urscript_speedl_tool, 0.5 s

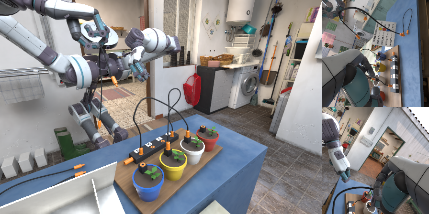R -209 22 586, 41 91 12, 86 -43 27, 0, tips 23 48 134, 28 65 136, 9 55 79. L -74 182 769, 49 85 -18, 21 8 97, 16, tips 24 -32 133, 26 -84 136, 9 -54 93. Base. Camera 455, 0 39 92, 100 0 0

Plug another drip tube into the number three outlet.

speedl(in_tool([-0.030, 0.058, 0.014, -0.23, -0.49, 0.85]), a=5) # right
rq_move(255) # right
set_thumb([0.000, 0.000, 0.000]) # right
set_index([0.000, 0.000, 0.000]) # right
set_middle([0.000, 0.000, 0.000]) # right
speedl(in_tool([0.065, -0.036, 0.026, 0.45, -0.34, 0.70]), a=5) # left
rq_move(220) # left
set_thumb([0.000, 0.000, 0.000]) # left
set_index([0.000, 0.000, 0.000]) # left
set_middle([0.000, 0.000, 0.000]) # left
set_base([0.000, 0.000, 0.000])
